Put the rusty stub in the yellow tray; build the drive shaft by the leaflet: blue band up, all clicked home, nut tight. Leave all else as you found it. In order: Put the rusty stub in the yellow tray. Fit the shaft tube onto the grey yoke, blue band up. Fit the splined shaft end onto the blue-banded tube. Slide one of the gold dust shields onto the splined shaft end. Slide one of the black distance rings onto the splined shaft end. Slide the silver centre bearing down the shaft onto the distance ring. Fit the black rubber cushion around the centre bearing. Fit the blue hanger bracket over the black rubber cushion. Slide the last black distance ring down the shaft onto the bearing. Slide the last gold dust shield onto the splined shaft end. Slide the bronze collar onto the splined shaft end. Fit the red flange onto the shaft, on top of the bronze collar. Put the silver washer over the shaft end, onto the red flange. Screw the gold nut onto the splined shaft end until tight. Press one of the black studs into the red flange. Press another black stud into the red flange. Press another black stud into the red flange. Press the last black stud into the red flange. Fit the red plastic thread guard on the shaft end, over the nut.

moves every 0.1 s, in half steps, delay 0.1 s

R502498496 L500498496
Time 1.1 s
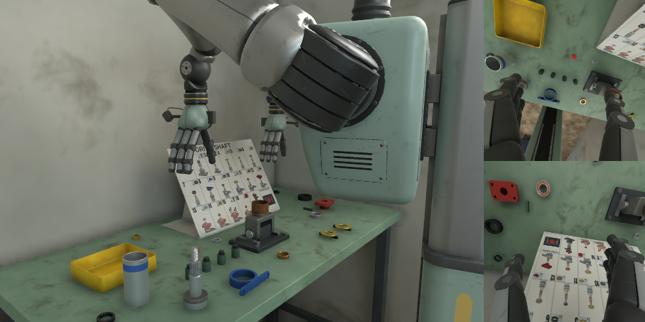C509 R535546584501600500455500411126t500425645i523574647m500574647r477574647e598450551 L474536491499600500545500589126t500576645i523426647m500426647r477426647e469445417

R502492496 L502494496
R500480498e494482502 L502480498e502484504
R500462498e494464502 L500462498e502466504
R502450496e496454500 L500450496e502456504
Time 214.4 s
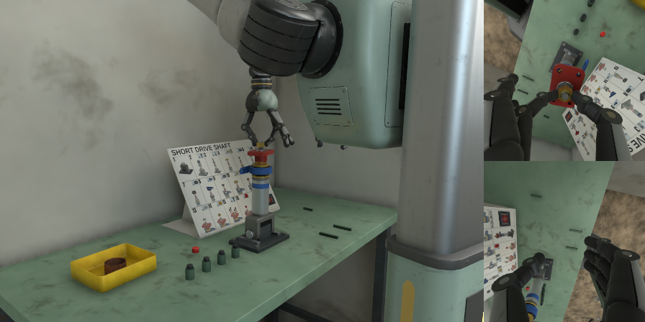C509 R579533564500600500590500457063t500459644i523540646m500540646r477539647e647437547 L517526524501600500404501529016t500519644i523422645m500485646r477416643e471428470

hold
L500502496500544498500
L500502494500590498500
L502500494502606498500e516476495
L502502494502608498500
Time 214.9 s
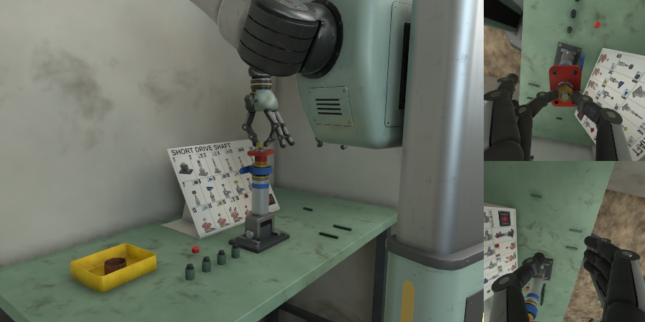C509 R579533564500600500590500457063t500459644i523540646m500540646r477539647e647437547 L517526524501600500419501558016t500519644i523422645m500485646r477416643e471426469

L500502494502610498500
L500500494502610498500e520478495
L500500494502608498500
L500502494502608498500
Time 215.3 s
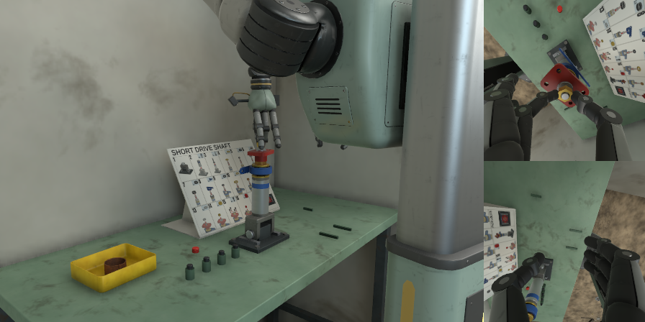C509 R579533564500600500590500457063t500459644i523540646m500540646r477539647e647437547 L517526524501600500486500599016t500519644i523422645m500485646r477416643e475421468

L500502494502608498500
L500500494502608498500e528478496
L500500494502610498500
L502502494502610498500
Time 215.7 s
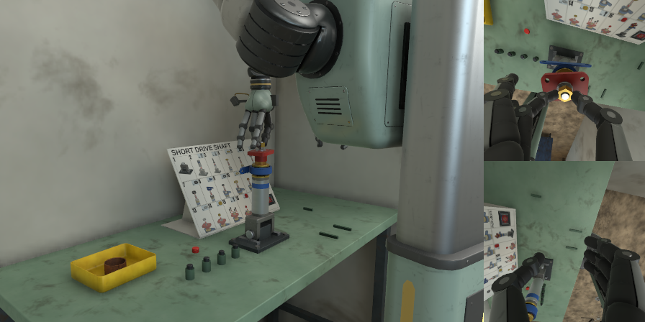C509 R579534564500600500590500457063t500459644i523540646m500540646r477539647e647437547 L517526524502600500570499572016t500519644i523422645m500485646r477416643e481414465

L502502494502610498500
L500500494502608498500e532480498
L500500494502610498500
L502502494500610498500t500489496m500516494r500496498e514496503
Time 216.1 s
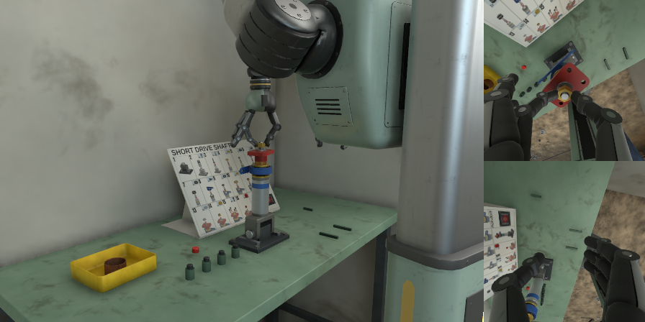C509 R579533564500600500590500457063t500459644i523540646m500540646r477539647e647437547 L517526524501600500600499509016t500519644i523422645m500485646r477416643e485411465

L502502494500610498500t500496499m500506498r500499499
L500500494502604498500t500501500m500501500r500501500
L500500494502566498500t500502500m500501500r500501501
Lt500502500m500501500r500503502
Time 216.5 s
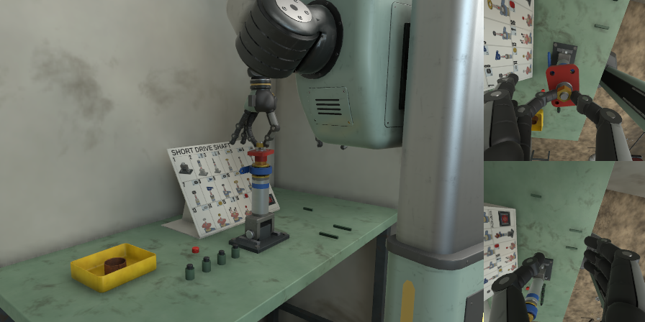C509 R579533564500600500590500457063t500459644i523540646m500540646r477539647e647437547 L517526524501600500576499435018t500518644i523422645m500483646r477416643e490408464

Lt500502500m500501499
Lt500504500i500496498m500498499r500498499
Lt500503500m500498499r500495497
L500498498500484500500t500502500i500496498m500498499r500495497
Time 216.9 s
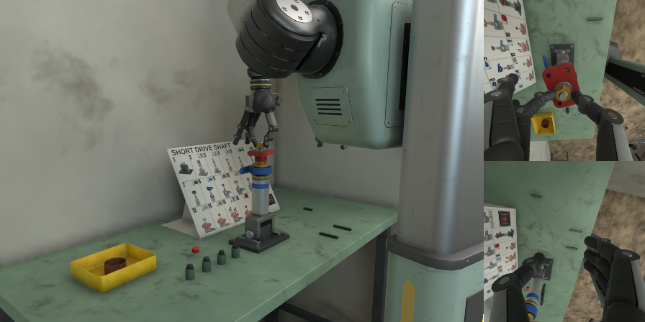C509 R579533564500600500590500457063t500459644i523540646m500540646r477539647e647437547 L517527524501600500569499428023t500521644i523422645m500480646r477417644e490408464

L500498498498440502500
L498498498498404502500
L498500498500392502500i500491495m500499500r500493495
L498500498500390502500m500500501
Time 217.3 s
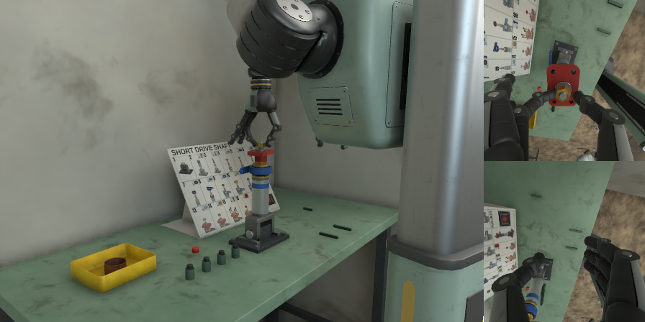C509 R579533564500600500590500457063t500459644i523540646m500540646r477539647e647437547 L517526524501600499592498461026t500523644i523418643m500478646r477413641e487410465

L500498496498388502500t500501501i500488492r500491493
L500498498498390502500i500489492m500500501r500492494e477522508
L500498498498392502500i500489492r500494495
L500498498498390502500t500501500
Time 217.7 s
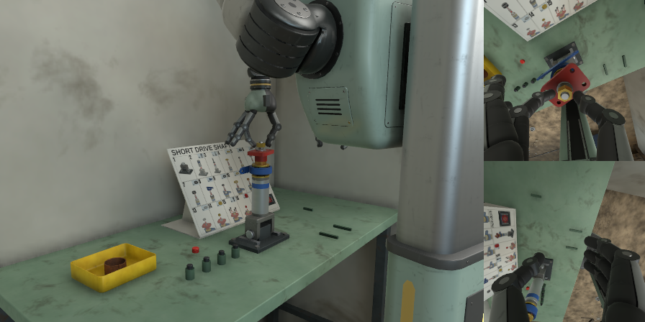C509 R579533564500600500590500457063t500459644i523540646m500540646r477539647e647437547 L517526524501600499591499541027t500523645i523406636m500478647r477407637e480415466

L500500496500388502500i500495496r500495496
L500500496500390502500r500493494e481522509
L500498496498390502500m500499500
L500498498498390502500
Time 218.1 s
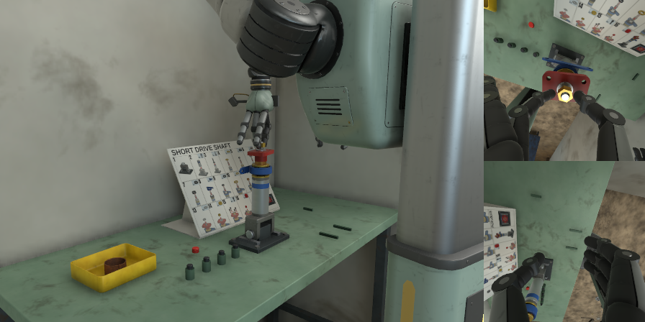C509 R579533564500600500590500457063t500459644i523540646m500540646r477539647e647437547 L517527524501600500530500595028t500524645i523398630m500478647r477400632e475421467

L500498498498390502500r500498498
L500498498500390502500e487524507
L500498498500390502500r500497497
L500498496498392500500
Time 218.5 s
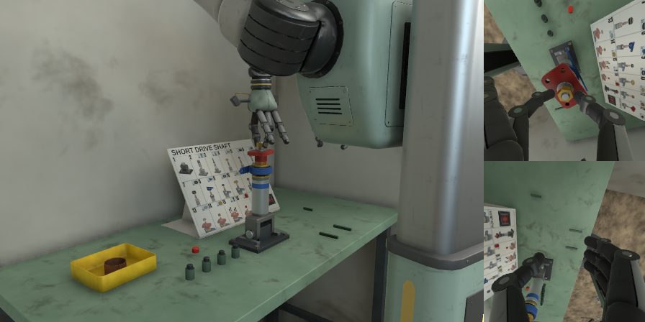C509 R579534564500600500590500457063t500459644i523540646m500540646r477539647e647437547 L517526524501600500441501581029t500524645i523398629m500477647r477399631e471427469

L500498498498390500500e489524509
L500500498498390502500
L500498496498388502500e495518508
L498500496498388502500e500502502
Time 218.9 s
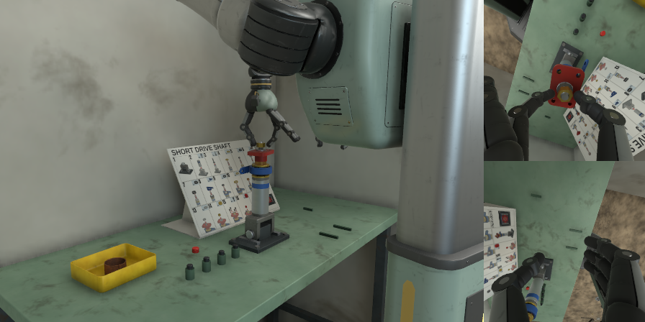C509 R579533564500600500590500457063t500459644i523540646m500540646r477539647e647437547 L517526524501600499400501510029t500524645i523398629m500477647r477399631e468432471

L498498498500392502500
L500498498500390502500e504498502
L500498496498390500500e504498500
L500498496498390500500e504498500
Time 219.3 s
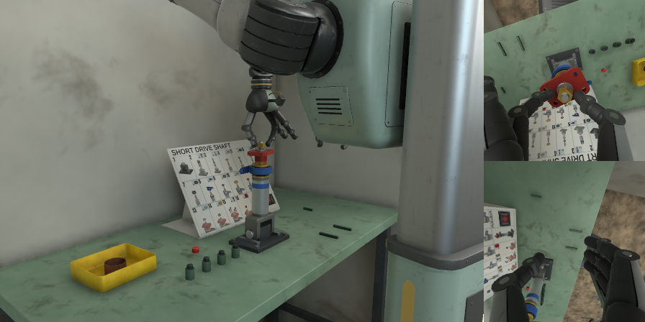C509 R579533564500600500590500457063t500459644i523540646m500540646r477539647e647437547 L517526524501600500419500441029t500524645i523398629m500477647r477399631e468432471

L500498496498390502500e502500502
L500498498500406502500
L500500498500450500500
hold
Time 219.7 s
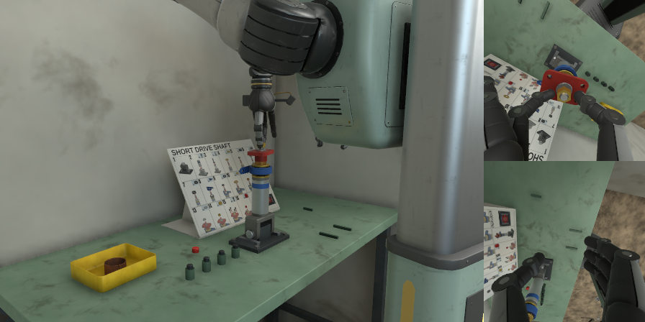C509 R579533564500600500590500457063t500459644i523540646m500540646r477539647e647437547 L517526524501600499485499401029t500524645i523398629m500477647r477399631e468432471

L498498496500498500500
hold
hold
hold
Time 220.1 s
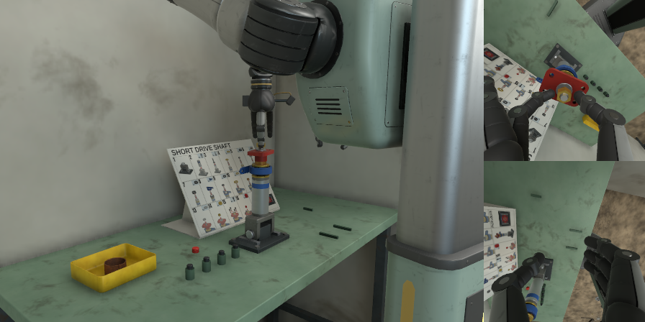C509 R579533564500600500590500457063t500459644i523540646m500540646r477539647e647437547 L517526524501600499491499400029t500524645i523398629m500477647r477399631e468433471

hold
L498498498
L496498498
hold
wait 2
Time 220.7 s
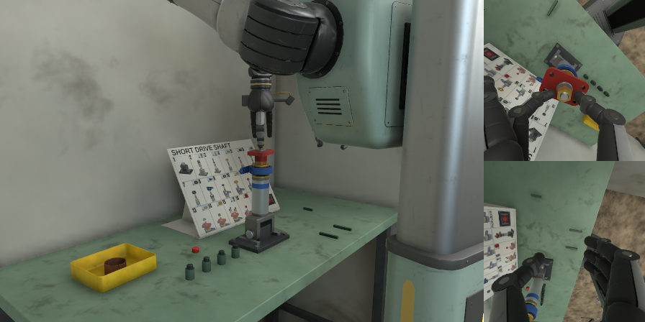C509 R579533564500600500590500457063t500459644i523540646m500540646r477539647e647437547 L517526524501600499491499400029t500524645i523398629m500477647r477399631e468433471

Lt500497500m500503500r500498498
Lt500495500m500505500
Lm500505500
Lt500499500m500501500
Lt500496499i500501501m500506498r500498498
Lt500493498i500505504m500512496r500501501
Lt500490497i500506505m500516495r500504504
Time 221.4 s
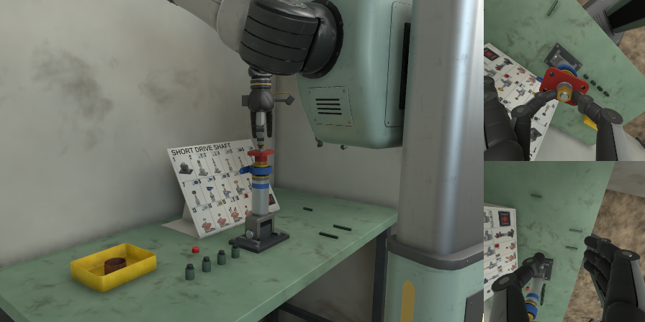C509 R579533564500600500590500457063t500459644i523540646m500540646r477539647e647437547 L517526524501600499491499400020t500520645i523398630m500482646r477401632e468433471

Li500506505m500514495r500506505
L500500496500518500500t500491497i500506505m500514495r500507505
L500500496502560498500i500506505r500507505e510484497
L500498496502594498500i500507505
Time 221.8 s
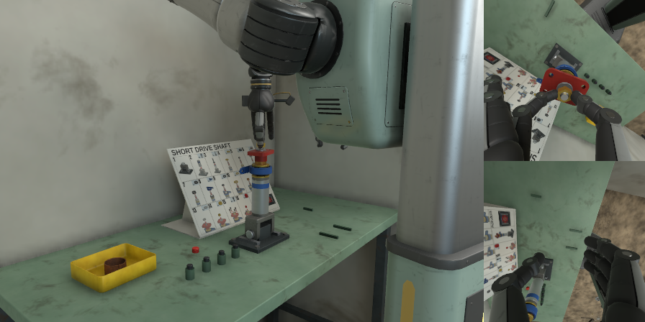C509 R579533564500600500590500457063t500459644i523540646m500540646r477539647e647437547 L517526524501600499480499402017t500518644i523405636m500484646r477407637e468432471

L500498496502608498500i500506504r500505503
L500500496502610498500e516478497
L498500496502612498500i500504502r500504502
L498500496502610498500i500504502r500504502
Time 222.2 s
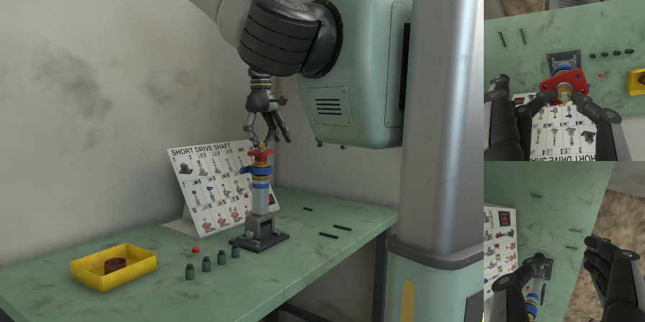C509 R579533564500600500590500457063t500459644i523540646m500540646r477539647e647437547 L517526524501600499416501446017t500518644i523412640m500484646r477413641e471427469

L500500496502610498500i500504502r500504502e520476497
L500500498502610498500i500505502r500505502
L500500496502608498500
L500500496502610498500i500505502r500504502e522478496
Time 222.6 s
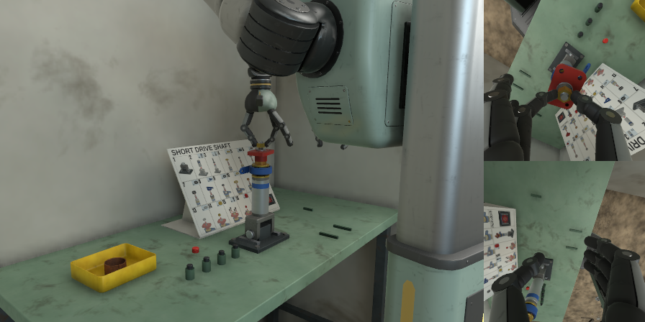C509 R579533564500600500590500457063t500459644i523540646m500540646r477539647e647437547 L517526524501600499404502527017t500518644i523417643m500484646r477418643e474422468

L500500498502610498500i500504502r500503502
L500500496502608498500
L498500496502608498500e526478496
L498500496502612498500
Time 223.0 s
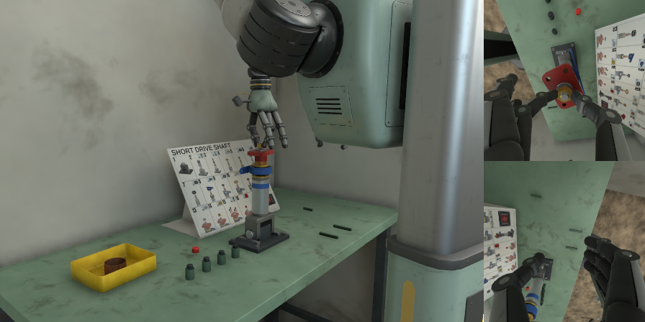C509 R579533564500600500590500457063t500459644i523540646m500540646r477539647e647437547 L517526524501600499454501589017t500518644i523422645m500484646r477421645e479417467

L500500496502612498500
L500500496502610498500e530482498
L498500496502610498500
L500500496502610498500e512496501
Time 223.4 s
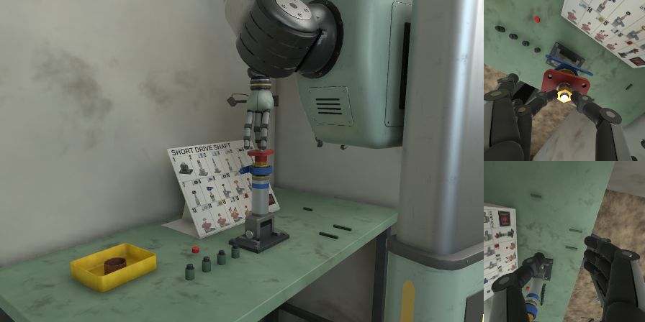C509 R579533564500600500590500457063t500459644i523540646m500540646r477539647e647437547 L517527524501600499535500593017t500518644i523422645m500484646r477422645e485412465

L500500496502608498500e498506504
L498500496502608498500e500504504
L498500496502608498500e498504506
L500500496502608498500e502504504
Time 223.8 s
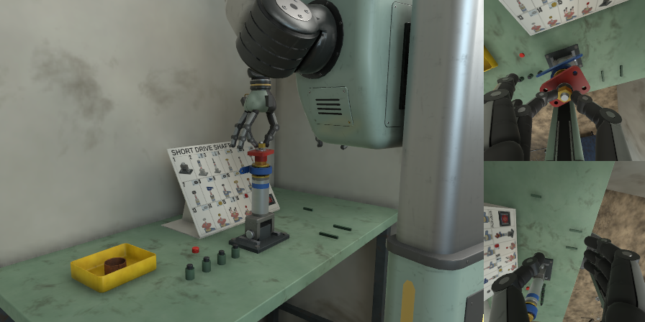C509 R579533564500600500590500457063t500459644i523540646m500540646r477539647e647437547 L517527524501600499593499537017t500519644i523422645m500484646r477422645e487410465

L500500496502608498500e500504504
L500500496502610498500t500495498m500508497
L498502496500610498500t500499500m500502500
L498500496500594498500t500501500m500499500
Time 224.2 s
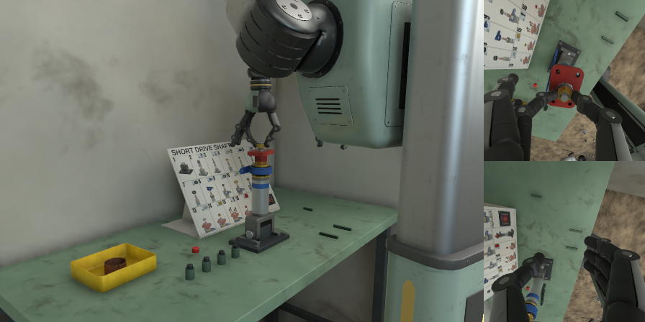C509 R579533564500600500590500457063t500459644i523540646m500540646r477539647e647437547 L517527524501600500590499457017t500519644i523422645m500484646r477422646e488410465

L500500496500550498500
Lt500501500
L498498498502502500500t500502500m500500499
Lt500504500m500498500
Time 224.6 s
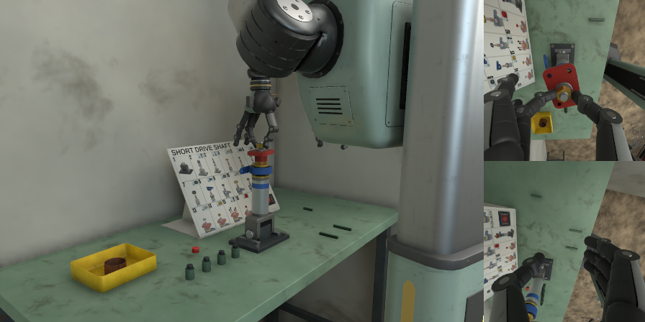C509 R579533564500600500590500457063t500459644i523540646m500540646r477539647e647437547 L517527524501600499572498430021t500520645i523422645m500481647r477422646e491408465

L500498498t500504500m500497500
Li500498499r500498499
L500498498500496500500t500501500i500487493m500498500r500487493
L500498498500462500500i500486492r500483489
